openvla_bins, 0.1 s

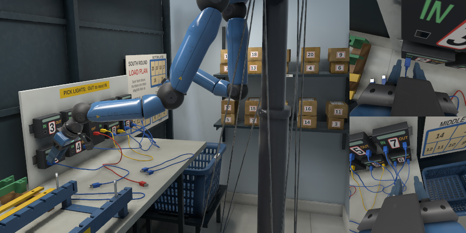R -90 -100 1861, -65 67 36, 33 -18 93, 34. L -456 154 1291, -57 74 35, 32 -19 93, 34. Base. Camera 495, -3 -98 -19

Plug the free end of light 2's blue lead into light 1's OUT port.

128 128 128 128 128 128 92 138 129 127 128 117 126 92 128 128 128
